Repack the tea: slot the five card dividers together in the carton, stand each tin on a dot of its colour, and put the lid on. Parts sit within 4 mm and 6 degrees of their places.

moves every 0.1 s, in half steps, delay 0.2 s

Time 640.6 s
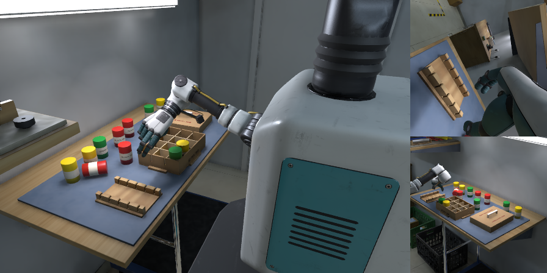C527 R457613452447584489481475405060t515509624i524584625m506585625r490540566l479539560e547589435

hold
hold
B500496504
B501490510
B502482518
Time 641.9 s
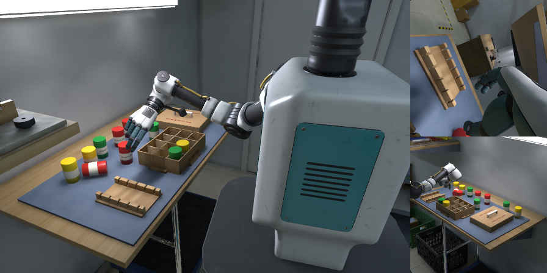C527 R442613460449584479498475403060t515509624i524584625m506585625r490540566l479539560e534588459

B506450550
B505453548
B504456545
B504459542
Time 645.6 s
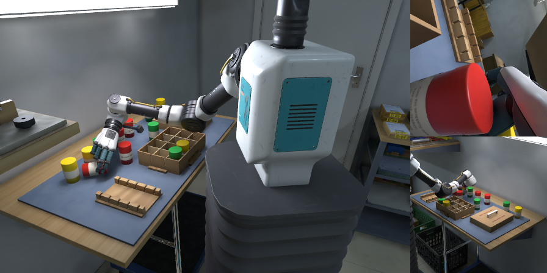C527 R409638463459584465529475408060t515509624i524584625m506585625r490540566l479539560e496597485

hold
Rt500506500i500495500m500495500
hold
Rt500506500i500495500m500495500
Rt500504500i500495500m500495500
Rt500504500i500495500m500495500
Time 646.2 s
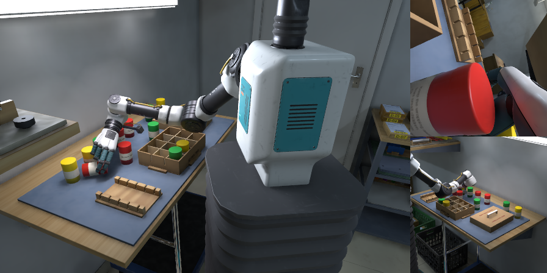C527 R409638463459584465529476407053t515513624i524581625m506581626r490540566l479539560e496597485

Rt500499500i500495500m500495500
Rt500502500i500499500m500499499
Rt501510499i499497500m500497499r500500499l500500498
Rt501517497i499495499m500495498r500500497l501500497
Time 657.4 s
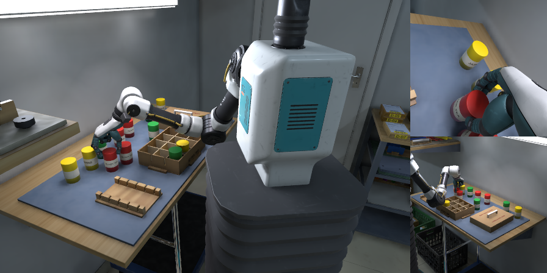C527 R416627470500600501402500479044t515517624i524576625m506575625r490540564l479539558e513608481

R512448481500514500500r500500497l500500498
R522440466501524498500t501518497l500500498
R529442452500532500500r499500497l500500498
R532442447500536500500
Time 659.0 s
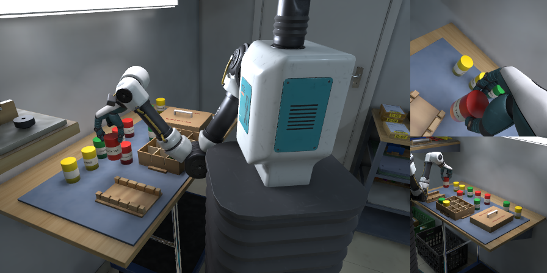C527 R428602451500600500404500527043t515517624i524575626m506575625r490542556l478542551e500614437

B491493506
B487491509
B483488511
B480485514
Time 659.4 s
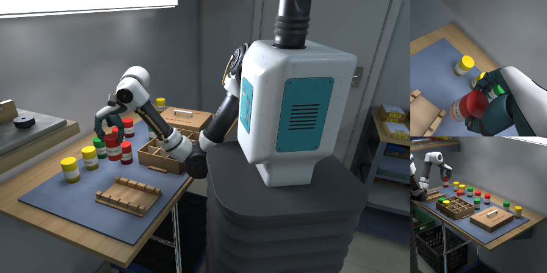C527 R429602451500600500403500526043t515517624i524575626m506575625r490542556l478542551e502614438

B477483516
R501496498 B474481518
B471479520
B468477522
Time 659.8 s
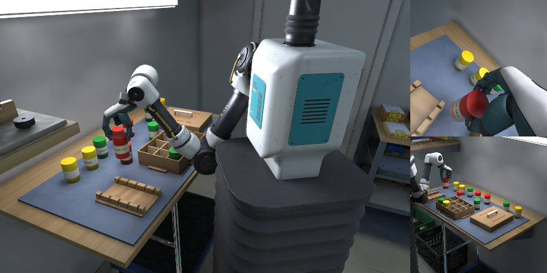C527 R435602454500600500402500522043t515517624i524575626m506575625r490542556l478542551e508614444

B465474523
B463472525
B462471527
B460470528
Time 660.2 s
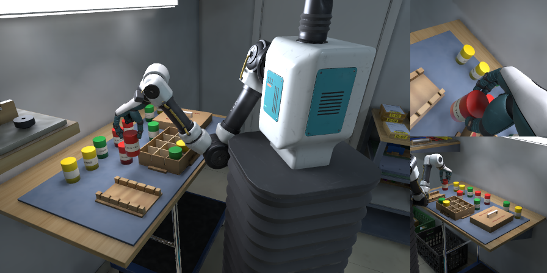C527 R443602458500600500401500516043t515517624i524575626m506575625r490542556l478542551e517614453

B459470528
B458468529
B458468530
B457468530
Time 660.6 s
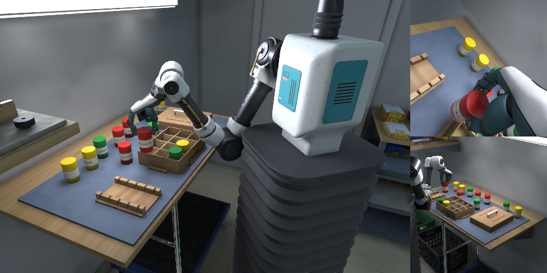C527 R454602465500600500400500508043t515517624i524575626m506575625r490542556l478542551e528614465

B456467530
B457467530
B458469529
B459469528
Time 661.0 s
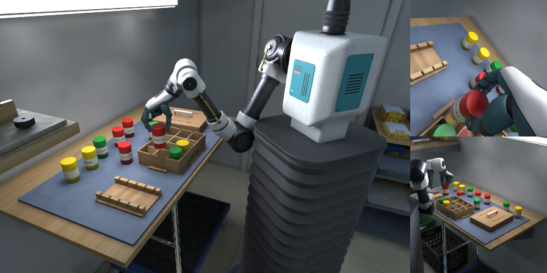C527 R465602472500600500400500499043t515517624i524575626m506575625r490542556l478542551e538614480

B461470527
B462471527
B463473526
B465474524
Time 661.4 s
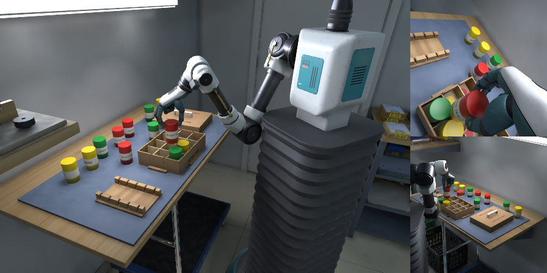C527 R475601481500600500400500490043t515517624i524575626m506575625r490542556l478542551e547614494

B467476522
B471478520
Rt502518497r500501500 B474481518
B477483516
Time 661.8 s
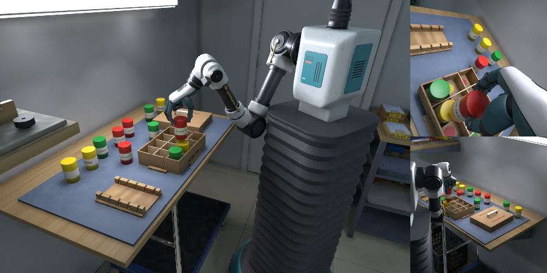C527 R483601489500600500402500483043t515517624i524575626m506575625r490542556l478542551e553614507

B479485514
B483488512
B487490509
B490493507
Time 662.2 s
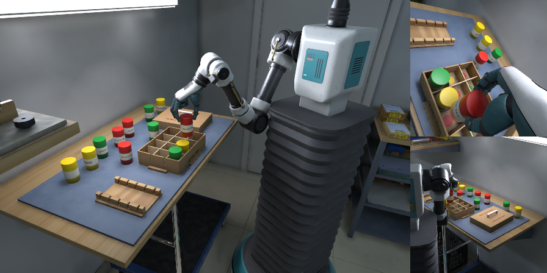C527 R487601494500600500402500478043t516517624i524575626m506575625r490543556l478542551e557614516

B494496504
B498498502
hold
hold
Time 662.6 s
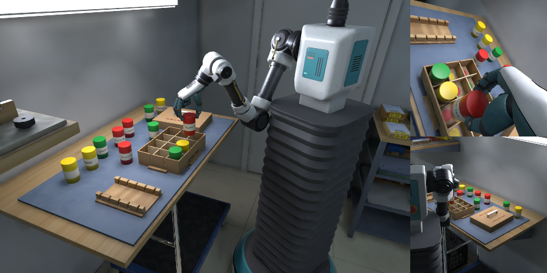C527 R490601497500600500403500476043t516517624i524575626m506575625r490543556l478542551e559614520

hold
hold
hold
hold
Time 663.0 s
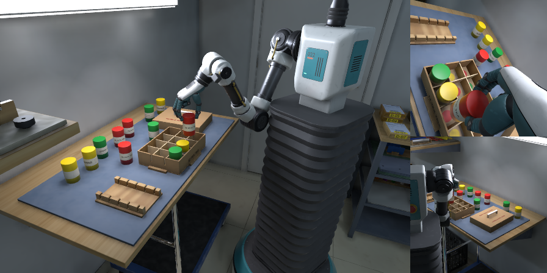C527 R489602497500600500403500476043t516517624i524575626m506575625r490543556l478542551e559614520

hold
hold
R503516499
R502536501
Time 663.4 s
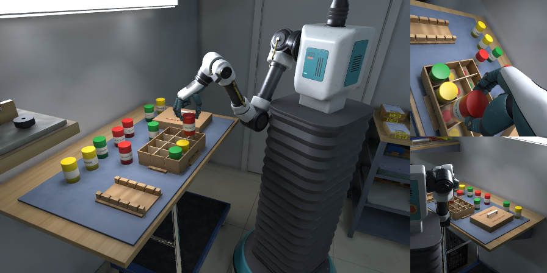C527 R489602497500600500403500476043t516517624i524575626m506575625r490543556l478542551e559614521

R504544502499500502500
R504542502
R504540500
R503542499
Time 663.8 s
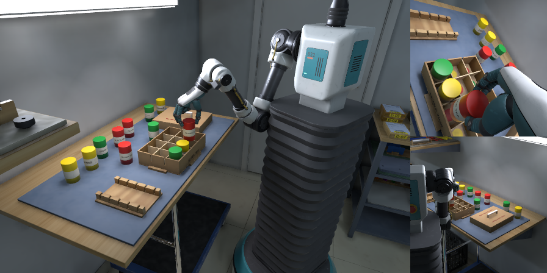C527 R489609497500600500403500476043t516517624i524575626m506575625r490543556l478542551e563616524

R501548498
R501556498
R503552499
R503538499
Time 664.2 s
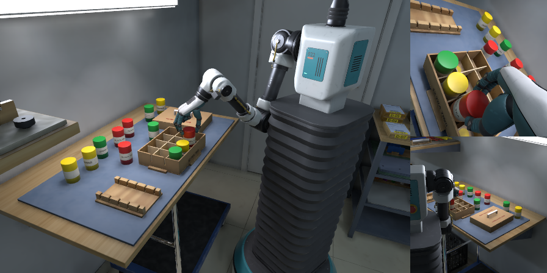C527 R489619497500600499403499476043t516517624i524575626m506575625r490543556l478542551e568619528

R503518499
hold
hold
R503500499t500514498i499492498m500493498
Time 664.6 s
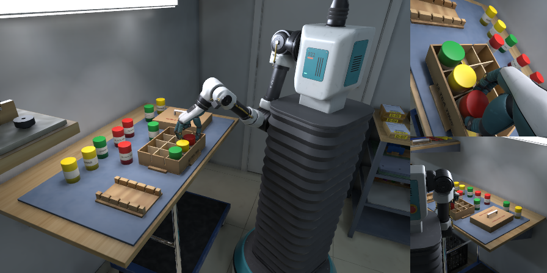C527 R489626497499600499403499476043t516517624i524575626m506575625r490543556l478542551e573621532

Rt500505500i500497500m500498500
Rt500499500i500501500m500501500
Rt500497500i500503500m500503500
R501498498t500495500i500505500m500505500
R501490498t500490500i500512500m500512500r500498503l500498504
R501468498t500493500i500509500m500509500r500499503l500499503
R501448503500502500500r500498506l501498506
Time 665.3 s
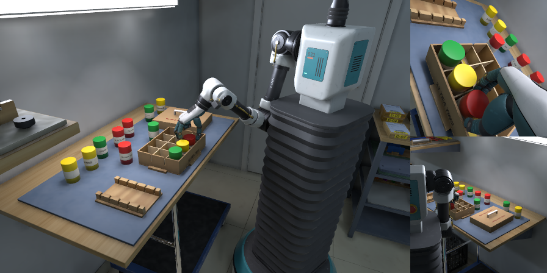C527 R489626497500600499403499476050t516514625i524578626m506578626r490543556l478542551e573621532

R490442524500512500500t499500500l500499503
R480450553500524500500i500499500l500500503
R470466577502532501500r500500502l500500502
R465480586502538501500r500500502
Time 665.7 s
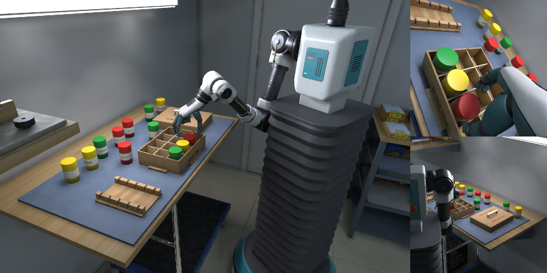C527 R489618499500600499402499479065t516507625i524587626m506587626r490541562l478539556e568619531

R465490587500540500500r500500502
R466494588500538500500r500500502l501500501
R466496588500538500500
R466498588500540500500l500500501
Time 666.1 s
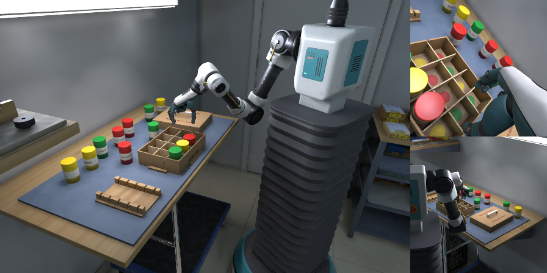C527 R482614516499600500400499504064t515507625i524586626m506587626r490541564l478539558e557616549

R465502587500540500500
R465504587502540501500r500499501
R465502587502540501500
R465502587500540500500
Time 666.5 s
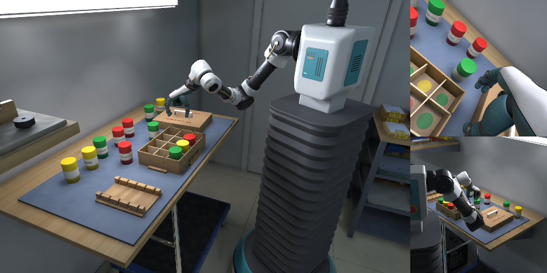C527 R474614534500600499405500530064t515507625i524586626m506587626r490541565l478539559e550607573

R465502587500538500500
R465502587500538500500
R465502587502540501500
R465502586502540501500
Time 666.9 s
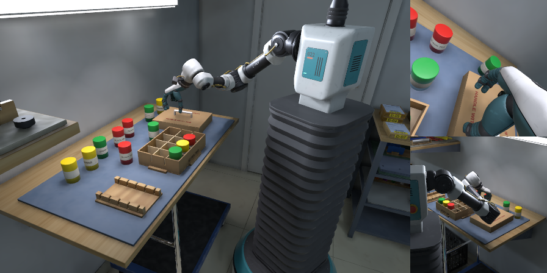C527 R467616553500600500417500555064t515507625i524586626m506587626r490540566l478539559e545590592

R464502585500538500500
R465502587500538500500
R465504587502538501500
R465504587502540501500
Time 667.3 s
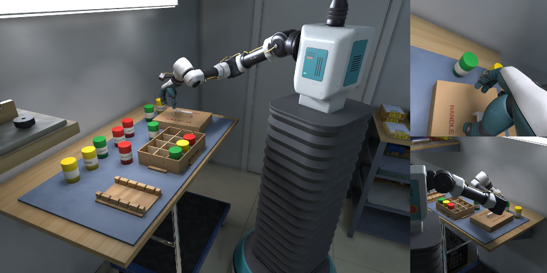C527 R459617571500600500435500576064t515507625i524586626m506587626r490540566l478539559e541576600

R465504586502540501500
R465502586502538501500
R467504587502538501500
R468504585500538500500
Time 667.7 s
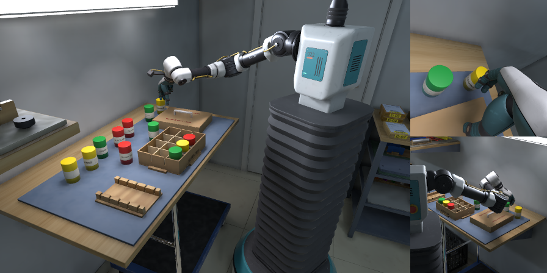C527 R452618589500600500458500591064t515507625i524586626m506587626r490540566l478539559e538577597

R474504570500532500500
R480502553502524501500
R491500527
R499498506502504501500
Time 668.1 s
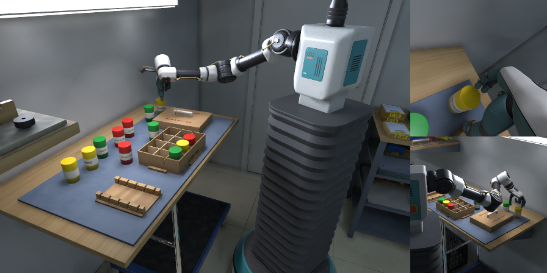C527 R445619607500600499483501599064t515507625i524586626m506587626r490540566l478539559e531580586

hold
hold
hold
R503496499
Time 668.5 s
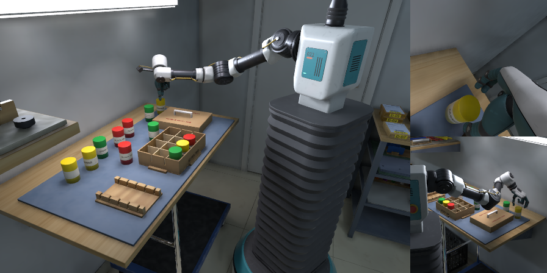C527 R443620610500600500489500599064t515507625i524586626m506587626r490540566l478539559e528580582

R503498499t500504500i500496500m500495500
R503510499
R502524496t500504500i500496500m500495500
R502530496t500504500i500495500m500495500
R502528496t500504500m500495500
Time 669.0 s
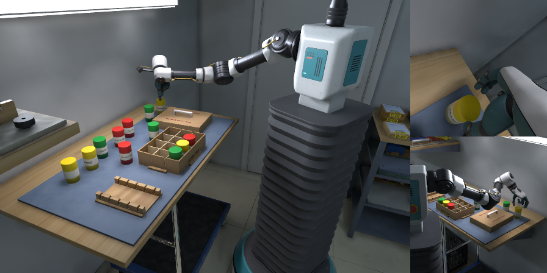C527 R443621611500600500489500599059t515510625i524583626m506583626r490540566l478539559e528581582

R504516497t500504500i500495500m500495500
Rt500504500i500495500m500495500
Rt500504500i500494500m500495500
Rt500499500i500494500m500499500
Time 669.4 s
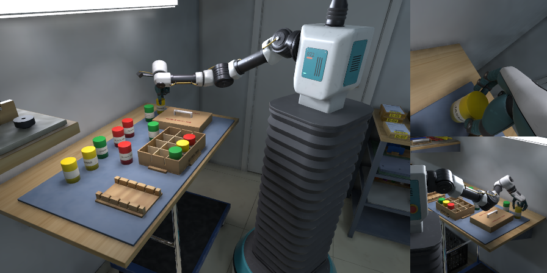C527 R443627610500600500489500599049t515514625i524578626m506577626r490540566l478539559e528583579

Rt500504499i500498499m500498499
Rt501511498i499496499m500496498r500501498l501500499
Rt501519497i499494499m500492498r500500497l501500497
Rt501519497i499492499m500492498r500500497
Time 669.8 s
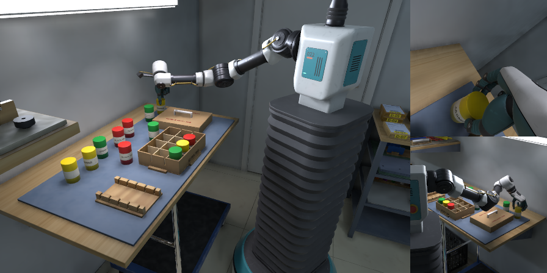C527 R443627610500600500489500599046t515513625i524574626m506575626r490540566l478539559e528583580

Ri499491498m500490497r500500497
Ri499490498r500500497l501500498
Rr500500497l501501498
R504496500t501518497m500490498r500500497l500501498
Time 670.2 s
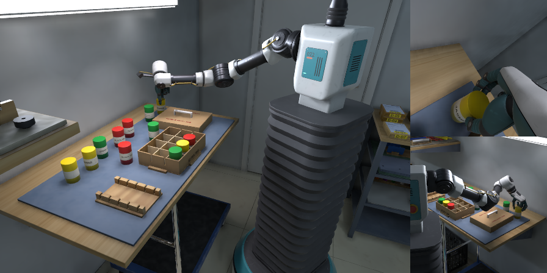C527 R443627610500600500489500599043t515516624i524574625m506575625r490540563l479539556e528583580

Rr500500497l500500498
R504494500l500500498
Rr500501498l500501498
hold
hold
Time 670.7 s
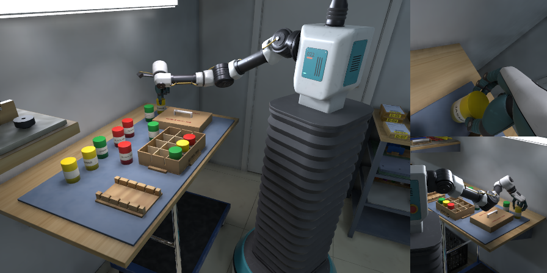C527 R443627610500600500489500599043t515516624i524574625m506574625r491540559l479540553e528583580

R505470498r499501499l500501499
R505442494500498500500
R508426471500486500500
R514430442500472500500r500501499
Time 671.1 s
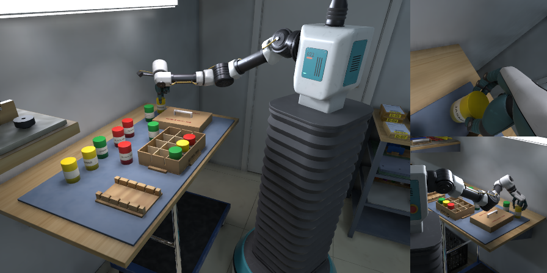C527 R443624610500600500489500599043t515516624i524574625m506574625r490541557l478542552e528583580

R518438424500464500500
R518444420500462500500
R518446417500460500500
R518448417498458499500
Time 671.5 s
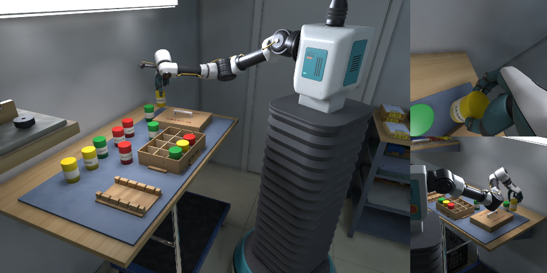C527 R445611599499600501470499595043t515516624i524574625m506574625r490542556l478542551e532579589

R517448414498458499500
R517448414498458499500
R519452413498460499500
R522458417500460500500
